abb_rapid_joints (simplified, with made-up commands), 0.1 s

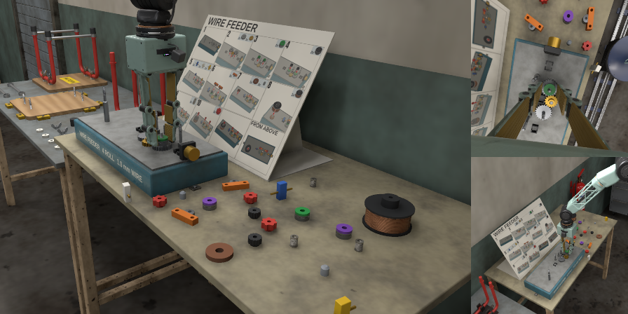R joints -22 47 92 0 41 -73, 820 314 929, 0 0 -100, -100 -9 0, 41. Torso joints 157. Base. Camera 309 -644 1308, 57 73 -38, 79 -61 1
MoveAbsJ [-21.7,47.3,91.7,-0.1,41.0,-73.2], v10, fine, tool0;
g_MoveTo 40.9;
Set_torso [157.3];
Set_base [0.0,0.0,0.0];

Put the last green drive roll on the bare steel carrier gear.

MoveAbsJ [-21.7,47.0,91.7,-0.1,41.3,-73.2], v20, fine, tool0;
